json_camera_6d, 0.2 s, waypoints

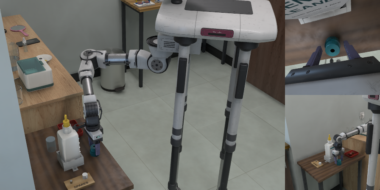R -231 255 1808, -1 85 53, -50 -46 73, 66. Base. Camera 1204, 1 -85 -53
{"arm": {"position": [-0.231, 0.255, 1.808], "rotation": [-0.867, 0.258, -0.426, -0.498, -0.462, 0.734], "gripper": 0.066}, "base": [0.000, 0.000, 0.000]}

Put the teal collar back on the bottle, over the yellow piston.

{"arm": {"position": [-0.231, 0.269, 1.816], "rotation": [-0.863, 0.263, -0.432, -0.506, -0.460, 0.730], "gripper": 0.066}, "base": [0.000, 0.000, 0.000]}
